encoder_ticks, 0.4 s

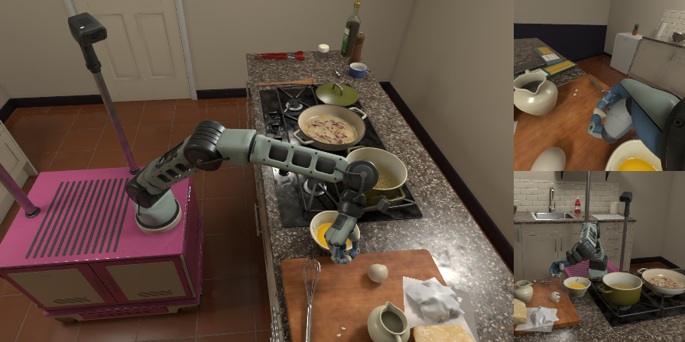R joints 35 39 15 57 -58 91 145, 873 -557 104, 25 -50 -83, -89 -45 0, 5, tips 15 26 90, 15 50 92, 5 36 58, -8 34 51, -18 34 46. Camera 613 -931 825, 6 70 -71, 100 -9 0
2442,2488,2223,2691,1388,3084,3693,5,15,26,90,15,50,92,5,36,58,-8,34,51,-18,34,46

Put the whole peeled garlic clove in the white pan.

2423,2329,2257,2951,1338,2943,3787,1,15,28,89,15,48,91,5,36,58,-8,34,51,-18,34,46
